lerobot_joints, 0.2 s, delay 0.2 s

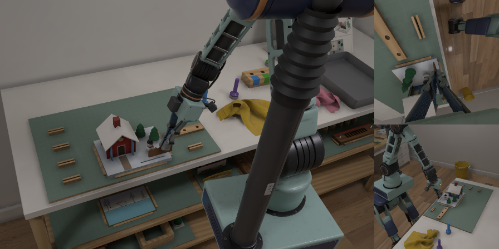R joints -7 21 11 134 40 29 -119, 335 203 83, -7 37 -93, -98 -17 0, 2. Torso joints 343. Base. Camera -451 427 884, 71 -26 -66, -27 -96 8
{"j1.pos": -7.4, "j2.pos": 20.6, "j3.pos": 10.8, "j4.pos": 134.3, "j5.pos": 40.4, "j6.pos": 28.6, "j7.pos": -118.9, "grip.pos": 2, "t1.pos": 343.0, "forward.pos": 0.0, "left.pos": 0.0, "turn_left.pos": 0.0}

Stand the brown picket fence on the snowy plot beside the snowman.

{"j1.pos": -9.2, "j2.pos": 22.7, "j3.pos": 12.6, "j4.pos": 134.1, "j5.pos": 42.0, "j6.pos": 25.6, "j7.pos": -117.9, "grip.pos": 0, "t1.pos": 343.0, "forward.pos": -0.1, "left.pos": 0.1, "turn_left.pos": 0.0}
